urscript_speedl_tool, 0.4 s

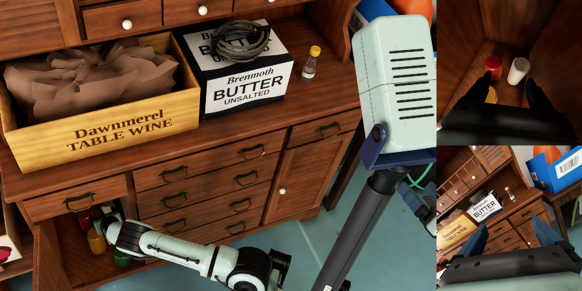R 546 907 591, -35 14 93, 88 37 28, 94. L -328 1562 846, -36 66 66, 87 0 48, 73. Camera 1763, 6 79 61, 100 -7 0

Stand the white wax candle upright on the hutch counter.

speedl(in_tool([0.000, 0.000, 0.000, 0.00, 0.00, 0.00]), a=5) # right
rq_move(0) # right
speedl(in_tool([-0.004, 0.019, 0.050, -0.05, 0.08, 0.04]), a=5) # left
rq_move(57) # left
